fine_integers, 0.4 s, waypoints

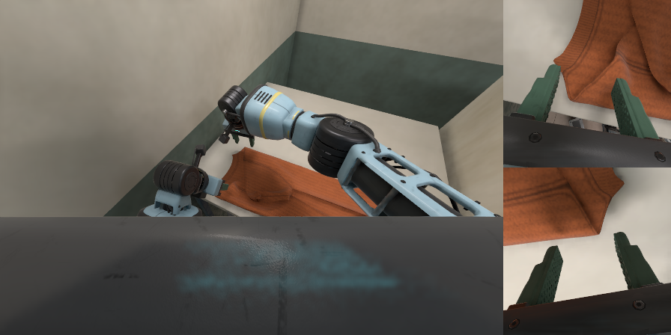R 575 28 217, 20 -11 -97, 34 94 -4, 54. L 384 116 212, 43 -23 -87, -39 -92 5, 54. Base. Head 0 54. Camera 93 0 714, 58 0 -81, 0 -100 0
57527,2795,21698,4969,28834,-1161,5413,38430,11629,21183,28525,-5612,7259,5367,0,0,0,-5,9501

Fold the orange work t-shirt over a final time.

57877,3291,19414,5759,28616,-1673,4753,38076,11700,19477,28498,-5001,7039,4767,-8,3,-1,9,9495
